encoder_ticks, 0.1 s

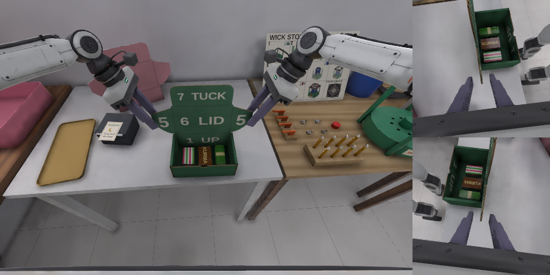R joints 88 35 -95 67 115 -74 -63, 562 -150 153, -6 42 -90, 100 3 -5, 40. L joints 88 41 -95 75 113 -71 -58, 551 172 154, -2 -42 -91, -100 -5 5, 42. Torso joints 388. Base. Head 0 52. Camera 146 0 570, 62 0 -78, 0 -100 0
3050,2445,962,2815,3356,1209,1326,40,3051,2515,965,2897,3333,1235,1391,42,388,0,0,2048,2047,2635

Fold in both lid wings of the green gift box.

3051,2452,961,2827,3351,1219,1335,0,3051,2516,966,2896,3333,1234,1390,2,388,0,0,2048,2046,2635
